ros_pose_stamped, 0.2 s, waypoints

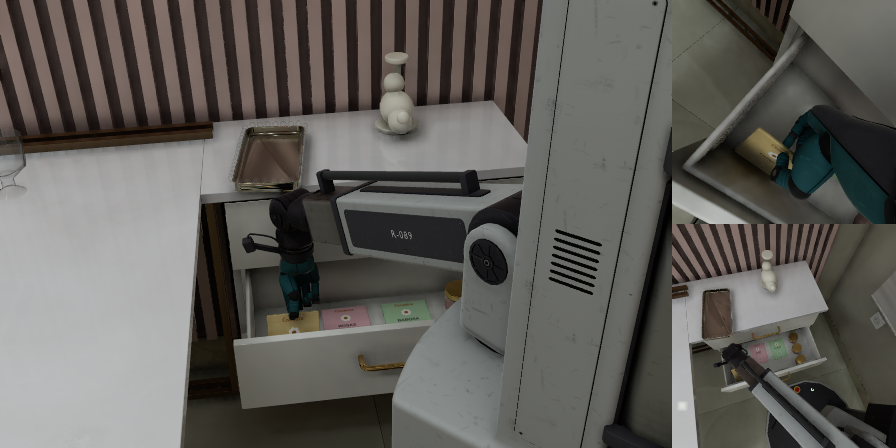R 548 -88 109, -43 43 -80, 57 -56 -60, 0, tips 17 36 104, 19 59 104, 6 37 87, -9 31 78, -19 32 70. Camera -238 728 1011, 54 -66 -52, -78 -62 -3
pose: {position: {x: 0.5479, y: -0.0882, z: 0.1085}, orientation: {x: -0.875, y: -0.366, z: 0.121, w: 0.294}}
gripper: {position: 0.0000}
thumb: {thumb_x: 0.0174, thumb_y: 0.0362, thumb_z: 0.1039}
index: {index_x: 0.0191, index_y: 0.0585, index_z: 0.1038}
middle: {middle_x: 0.0063, middle_y: 0.0368, middle_z: 0.0870}
ring: {ring_x: -0.0092, ring_y: 0.0312, ring_z: 0.0783}
little: {little_x: -0.0187, little_y: 0.0320, little_z: 0.0705}

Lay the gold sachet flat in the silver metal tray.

pose: {position: {x: 0.5480, y: -0.0882, z: 0.1083}, orientation: {x: -0.876, y: -0.366, z: 0.120, w: 0.290}}
gripper: {position: 0.0004}
thumb: {thumb_x: 0.0174, thumb_y: 0.0382, thumb_z: 0.1039}
index: {index_x: 0.0191, index_y: 0.0545, index_z: 0.1028}
middle: {middle_x: 0.0061, middle_y: 0.0360, middle_z: 0.0865}
ring: {ring_x: -0.0085, ring_y: 0.0314, ring_z: 0.0775}
little: {little_x: -0.0178, little_y: 0.0325, little_z: 0.0700}
